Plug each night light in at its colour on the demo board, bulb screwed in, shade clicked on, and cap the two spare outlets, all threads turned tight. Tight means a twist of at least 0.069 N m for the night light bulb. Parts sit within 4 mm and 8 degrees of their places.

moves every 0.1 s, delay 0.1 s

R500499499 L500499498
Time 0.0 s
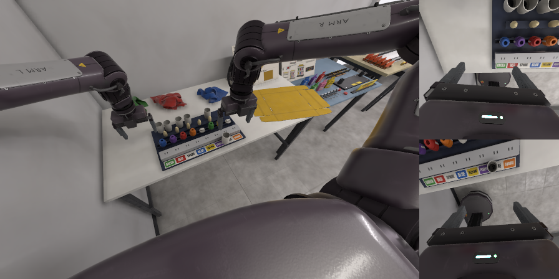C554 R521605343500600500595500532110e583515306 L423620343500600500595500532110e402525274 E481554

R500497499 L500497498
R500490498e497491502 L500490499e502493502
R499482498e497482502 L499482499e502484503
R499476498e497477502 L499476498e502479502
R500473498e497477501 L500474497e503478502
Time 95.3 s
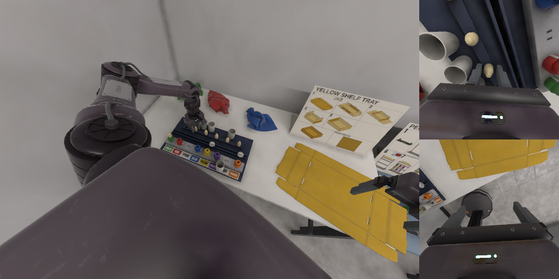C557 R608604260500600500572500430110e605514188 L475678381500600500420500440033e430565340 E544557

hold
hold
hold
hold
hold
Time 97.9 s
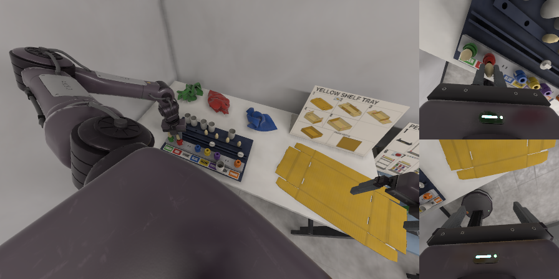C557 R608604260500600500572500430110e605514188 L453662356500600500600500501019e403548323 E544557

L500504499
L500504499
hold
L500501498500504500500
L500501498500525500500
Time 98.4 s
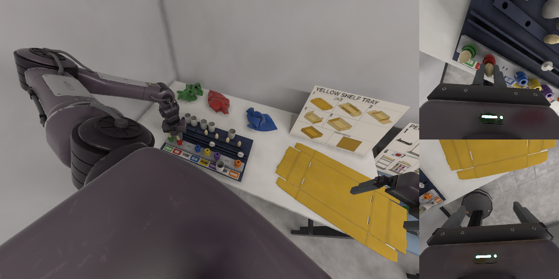C557 R608604260500600500572500430110e605514188 L453664356500600500600500501019e403548324 E544557

L500501498500547500500
L500501498500556500500
L500501498500558500500
L500501498500559500500
L500501499500558500500
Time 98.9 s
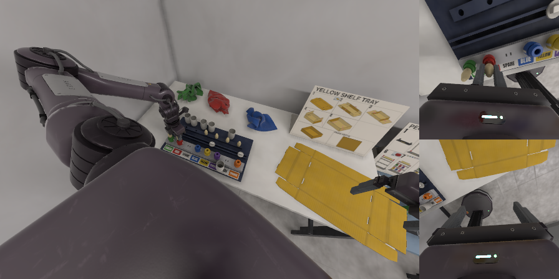C557 R608604260500600500572500430110e605514188 L453664356500600500562500421019e404548324 E544557

L500501499500558500500
L500501499500559500500
L500501499500559500500
L500501499500559500500
L500501499501558500500
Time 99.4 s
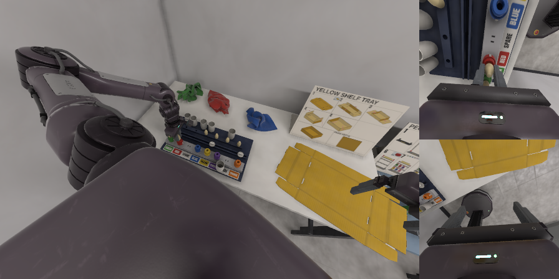C557 R608604260500600500572500430110e605514188 L453664356500600499447499415019e404548325 E544557

L500501499501558500500
L500501499500559500500
L500501499500559500500
L500501499500558500500
L500501499500558499500
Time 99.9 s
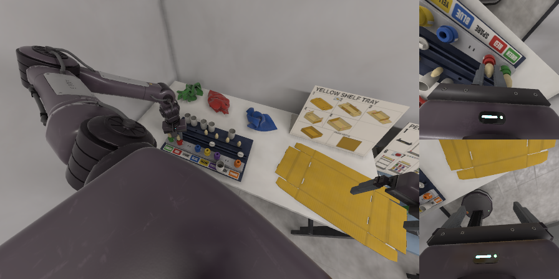C557 R608604260500600500572500430110e605514188 L453664356499600500400499509019e404548325 E544557

L500501499500559499500
L500501498500559500500
L500501498501558500500
L500501498500558499500
Re500500503 L500501499500559500500e500505500
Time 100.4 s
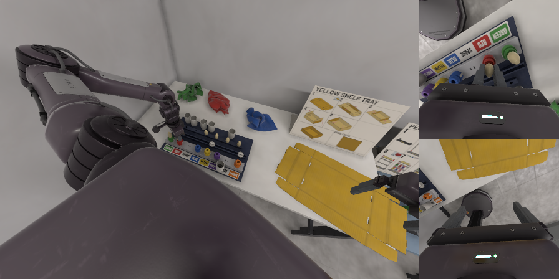C557 R608604260500600500572500430110e605514188 L453664356500600500463500593019e404547325 E544557

L500501499500558500500
L500500498500552500500
L500500498500543500500
L500500498500525500500
L500500498500509500500
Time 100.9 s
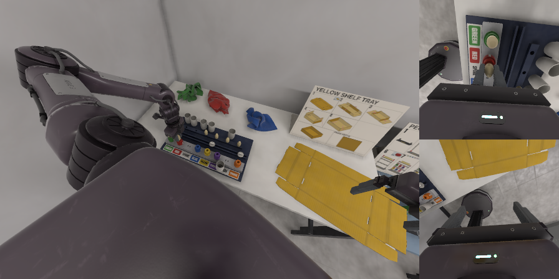C557 R608604260500600500572500430110e605514188 L453664356500600500543500590019e404548324 E544557

hold
hold
L500500499499499500512
hold
L500500498500500500500
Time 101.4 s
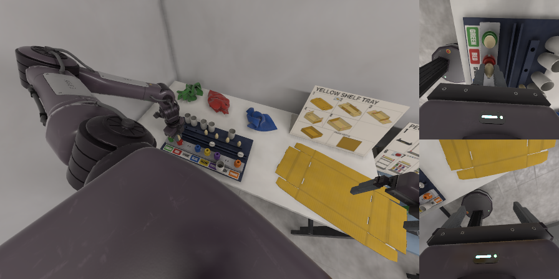C557 R608604260500600500572500430110e605514188 L453664356500600500546500589019e404548324 E544557

hold
hold
hold
L500499499500496500500
L500498499500475500500
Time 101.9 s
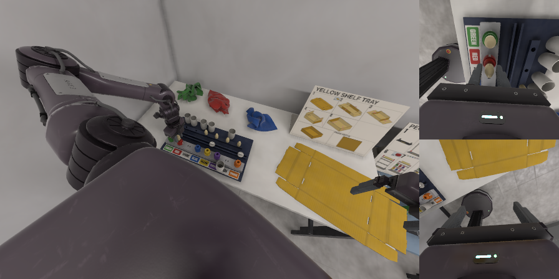C557 R608604260500600500572500430110e605514188 L453664356500600500545500589031e404548324 E544557

L500498499500453500500
L500498499500444500500
L500499499501443500500
L500499499501442500500
L500499499500442500500
